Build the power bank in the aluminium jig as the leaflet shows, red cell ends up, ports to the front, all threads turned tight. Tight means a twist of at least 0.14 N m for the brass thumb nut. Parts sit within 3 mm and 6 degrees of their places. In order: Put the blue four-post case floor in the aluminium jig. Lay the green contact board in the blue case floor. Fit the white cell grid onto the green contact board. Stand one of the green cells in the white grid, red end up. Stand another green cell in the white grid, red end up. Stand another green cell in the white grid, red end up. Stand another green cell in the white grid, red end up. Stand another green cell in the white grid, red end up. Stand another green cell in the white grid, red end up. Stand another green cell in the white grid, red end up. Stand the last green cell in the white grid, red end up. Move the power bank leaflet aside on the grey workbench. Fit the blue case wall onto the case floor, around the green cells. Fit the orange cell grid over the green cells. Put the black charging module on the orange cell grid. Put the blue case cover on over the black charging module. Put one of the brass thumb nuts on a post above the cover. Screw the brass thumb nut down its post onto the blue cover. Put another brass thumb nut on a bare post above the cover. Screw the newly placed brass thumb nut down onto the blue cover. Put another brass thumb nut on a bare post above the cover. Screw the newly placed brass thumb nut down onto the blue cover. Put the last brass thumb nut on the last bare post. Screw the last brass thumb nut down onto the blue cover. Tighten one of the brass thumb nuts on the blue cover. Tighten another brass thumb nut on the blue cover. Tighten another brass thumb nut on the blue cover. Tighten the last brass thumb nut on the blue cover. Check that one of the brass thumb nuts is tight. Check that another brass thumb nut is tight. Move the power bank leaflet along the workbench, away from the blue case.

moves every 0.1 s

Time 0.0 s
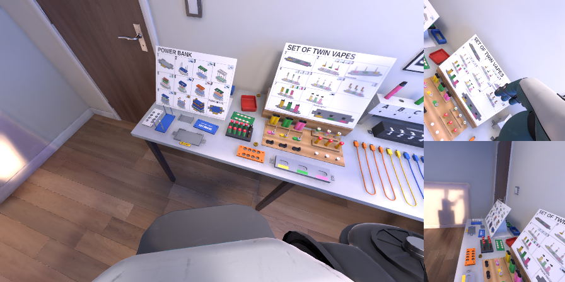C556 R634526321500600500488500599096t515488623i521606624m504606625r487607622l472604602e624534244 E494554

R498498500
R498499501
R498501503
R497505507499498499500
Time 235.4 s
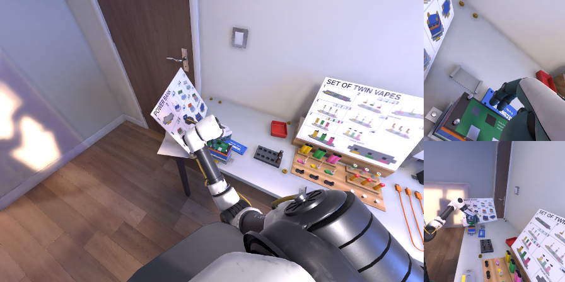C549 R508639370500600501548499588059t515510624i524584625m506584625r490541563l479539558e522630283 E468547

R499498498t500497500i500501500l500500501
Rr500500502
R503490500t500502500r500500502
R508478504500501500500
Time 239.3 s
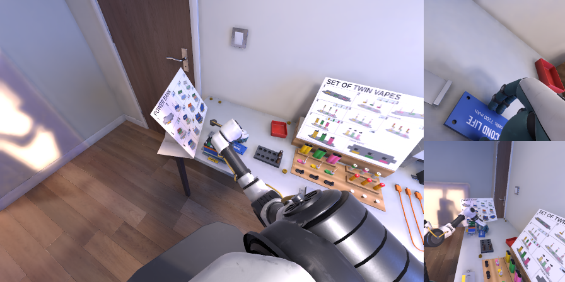C549 R532657384500600500557500582042t515518624i523574625m506576625r490541561l479540555e547628290 E468547

Rt501512498i500495500m500493499r500501498
Rt501513498l500501499
Rt501515497i500494499m500492498r500500498l500501498
hold
Rt501517497i499493499m500491498r500501498
R499498499
R499485499t501519496i499492498m499490497r499501498l500500499
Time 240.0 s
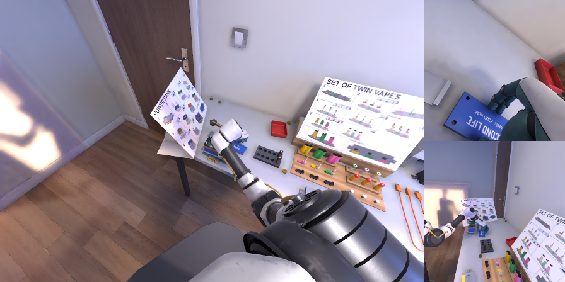C549 R532657383500600500557500582041t515518624i523573625m507576625r490542558l478541553e547628290 E468547

R499469499
R499453500
R500445500500499500500
R499442502500495500500
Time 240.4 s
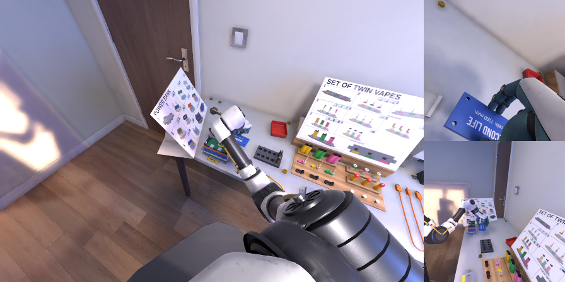C549 R532641384500600500557500582041t514519624i523573625m506576625r490543557l478541552e548625296 E468547

R499445504500491500500
R498456507500486500500t503520496r500501499l500501499
R497470509500482500500
R497482510500480500500
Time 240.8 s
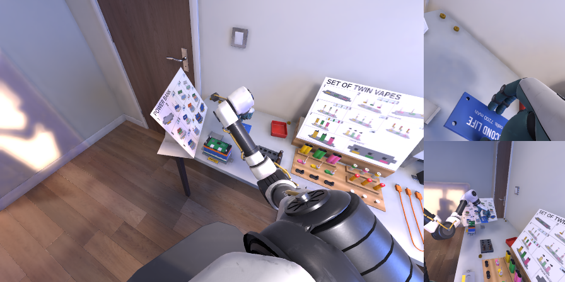C549 R531622387500600500537500593041t514519624i523573625m506576625r490543556l478542551e553619304 E468547

R497491510500481500500
R497496510500481500500
R497497510500481500500
R498498509501481500500
